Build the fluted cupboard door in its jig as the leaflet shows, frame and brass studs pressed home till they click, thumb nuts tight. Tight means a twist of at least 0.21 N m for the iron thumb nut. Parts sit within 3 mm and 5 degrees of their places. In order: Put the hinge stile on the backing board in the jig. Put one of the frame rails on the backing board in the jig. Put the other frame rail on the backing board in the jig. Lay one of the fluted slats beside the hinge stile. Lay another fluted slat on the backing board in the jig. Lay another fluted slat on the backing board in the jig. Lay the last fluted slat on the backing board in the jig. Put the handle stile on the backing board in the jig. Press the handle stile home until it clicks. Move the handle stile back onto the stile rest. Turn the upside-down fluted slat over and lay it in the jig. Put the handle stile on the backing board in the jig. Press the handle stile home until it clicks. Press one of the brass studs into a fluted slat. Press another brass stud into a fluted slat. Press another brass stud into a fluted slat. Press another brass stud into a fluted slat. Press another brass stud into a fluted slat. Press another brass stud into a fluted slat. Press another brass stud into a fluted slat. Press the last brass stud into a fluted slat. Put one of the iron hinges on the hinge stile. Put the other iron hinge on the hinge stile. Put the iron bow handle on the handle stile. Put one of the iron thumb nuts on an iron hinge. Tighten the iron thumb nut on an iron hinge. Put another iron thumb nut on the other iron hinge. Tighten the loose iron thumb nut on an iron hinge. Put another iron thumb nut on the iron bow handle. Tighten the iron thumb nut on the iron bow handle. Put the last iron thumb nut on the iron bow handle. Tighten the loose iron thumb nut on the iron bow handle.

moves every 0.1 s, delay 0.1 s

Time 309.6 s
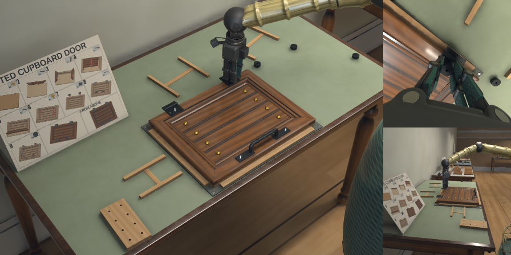C545 R538824647499600499551501586025e651727629

hold
R500503500500500499500
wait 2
R500500500500500500500
hold
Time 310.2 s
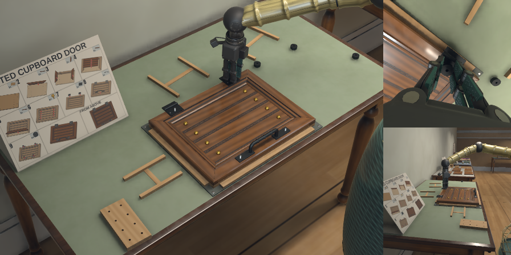C545 R538824647500600499551501586025e650727629

hold
hold
hold
R499500499500522500500e488475492
R500501500500544500500e480460486
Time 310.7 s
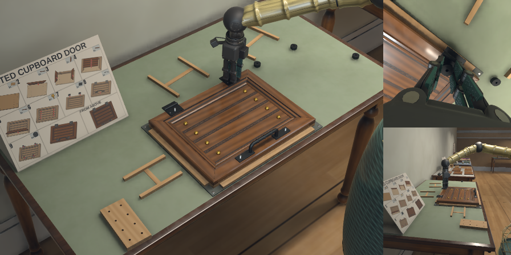C545 R538824647499600499562501578025e649723627

R500501500500552499500
R500501500500553499500e488483492
R500501500500553499500e491488494
R500501500500552499500
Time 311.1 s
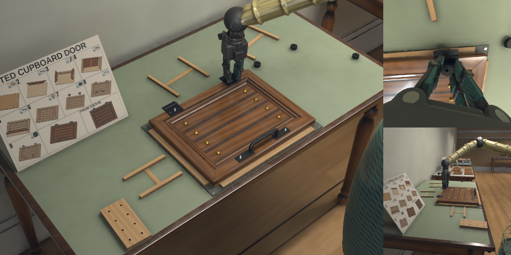C545 R538824647499600499599501511025e644713623

R500501500500553498500
R499501500500553498500e488487491
R499501500500553499500
R499501500500554499500
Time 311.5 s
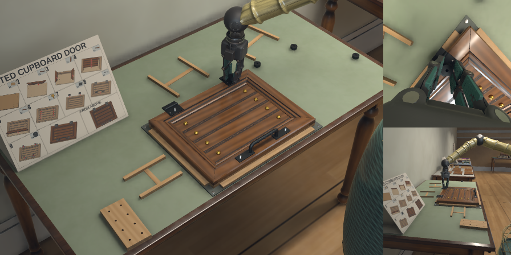C545 R539824647499600499577500436025e639707620

R499501500500555498500e485485488
R499501500500554498500
R499501500500555499500
R499501500500555499500e482485485
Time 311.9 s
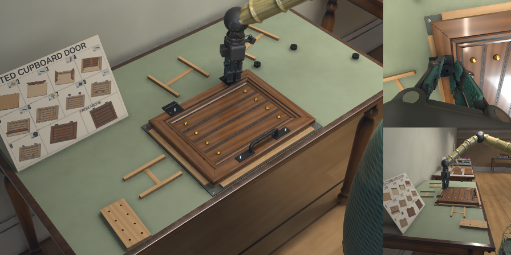C545 R539824647499600499504499400025e633699614

R499501500500555499500
R499501500500555499500
R499501500500555499500e479486482
R499501500500555499500
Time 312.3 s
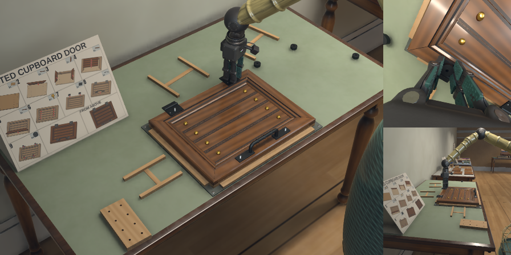C545 R538824647499600499429499430025e624693607

R499501501500554499500
R499501501500554499500e477491480
R500501501500555499500
R500501501500556499500
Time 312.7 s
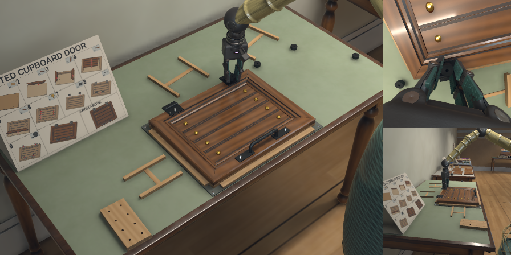C545 R538824647499600499400499506025e615688598

R500501501500554498500e474494476
R500501501500555498500
R500501501501555498500
R500501501501555498500e473499475
